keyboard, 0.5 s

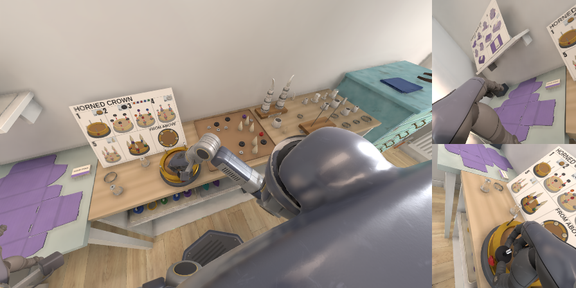R -145 561 277, -4 99 -10, -93 0 37, 16, tips 17 25 107, 17 67 108, 6 45 63, -10 43 56, -22 42 51. L -484 432 22, -46 83 33, 67 56 -49, 96, tips 15 12 123, 21 -106 124, 4 -106 125, -13 -107 122, -28 -104 102. Base. Head -37 52. Camera 634, 0 78 62, 100 0 0

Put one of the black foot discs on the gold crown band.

R> f15 z7 thumb -1 -10 3 index -2 12 3
